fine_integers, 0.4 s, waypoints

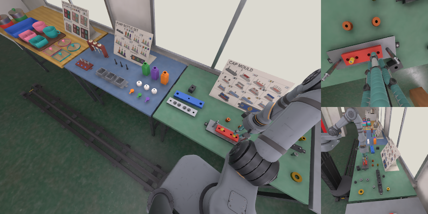R 511 0 95, 0 0 -100, 62 -78 0, 23. Base. Head 40 60. Camera -9 212 891, 38 32 -87, 64 -77 0
51130,11,9492,29666,10324,32,2332,0,0,0,6986,10522

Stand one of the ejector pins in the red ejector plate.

55247,-3004,14903,29681,10328,-13,2336,-6,15,1,6986,10522
